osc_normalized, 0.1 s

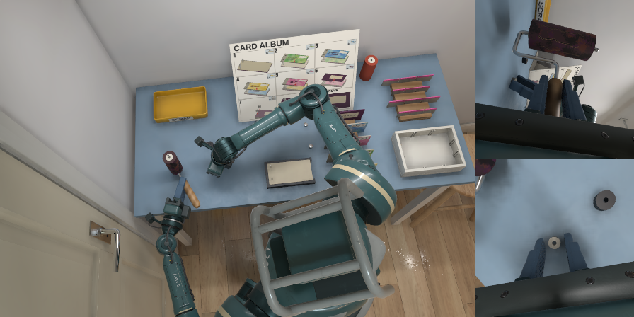R 496 -105 815, 29 11 -95, 37 -93 0, 29. L 510 17 894, 47 -88 -2, 2 -1 100, 21. Base. Camera 37 161 2119, 29 -24 -93, -76 -64 -7

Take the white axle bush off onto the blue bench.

[0.001, 0.002, 0.008, 0.000, 0.000, 0.000, 0.43, 0.000, 0.000, 0.000, 0.000, 0.000, 0.000, 0.99, 0.000, 0.000, 0.000]
